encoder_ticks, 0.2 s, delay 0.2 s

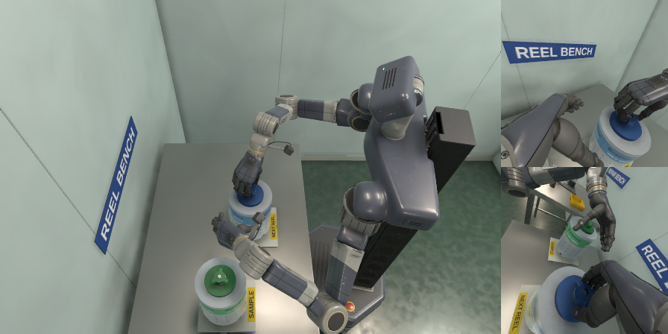R joints 9 76 -60 94 72 -82 5, 428 96 285, 0 1 -100, 32 95 1, 39, tips 15 18 124, 21 71 125, 4 71 125, -13 76 121, -27 68 109. L joints 75 56 -49 104 95 -88 25, 438 250 314, -10 -70 -70, -99 14 0, 96, tips 15 14 122, 21 -107 123, 4 -108 124, -12 -107 121, -28 -104 103. Torso joints 502. Base. Camera 288 774 1311, 12 -59 -79, -98 -21 0
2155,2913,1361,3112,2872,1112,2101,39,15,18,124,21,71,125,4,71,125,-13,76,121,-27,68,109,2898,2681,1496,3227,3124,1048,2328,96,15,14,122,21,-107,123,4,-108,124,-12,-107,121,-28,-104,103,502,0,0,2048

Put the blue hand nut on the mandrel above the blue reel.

2142,2919,1338,3159,2769,1087,2311,24,19,41,119,21,59,122,4,64,123,-13,75,121,-27,69,109,2898,2682,1496,3226,3124,1048,2327,96,15,14,122,21,-107,123,4,-108,124,-12,-107,121,-28,-105,102,501,0,0,2048
